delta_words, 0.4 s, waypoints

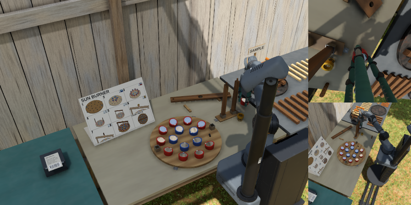R 544 1354 1710, 0 100 0, -1 0 100, 52. Base. Camera 1409, -3 62 79, 100 4 0

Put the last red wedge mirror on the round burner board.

R right 1 up 81 near 10 tipnear 1 close 6 B500500500
